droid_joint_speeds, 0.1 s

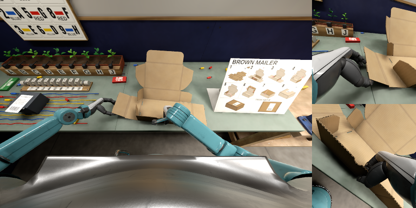R joints 16 16 -51 119 0 -96 54, 336 -56 19, -16 4 -99, 99 1 -16, 0, tips 16 30 123, 21 42 122, 4 41 121. L joints -1 59 -26 106 76 -23 35, 404 244 36, 4 -75 -66, -99 -12 8, 53, tips 14 -13 124, 21 -80 126, 4 -80 125. Torso joints 472. Base. Head 0 57. Camera 94 0 566, 54 0 -84, 0 -100 0

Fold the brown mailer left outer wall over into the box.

[0.00, 0.00, 0.00, 0.01, -0.01, 0.00, 0.00, 1.00, 0.000, 0.000, 0.000, 0.000, 0.000, 0.000, 0.000, 0.000, 0.000, 0.62, -0.39, -0.20, -0.55, 0.60, -0.50, -0.99, 0.48, 0.000, 0.000, 0.000, 0.000, 0.000, 0.000, 0.000, 0.000, 0.000, 0.000, 0.000, 0.000, 0.00, 0.00, 0.00]
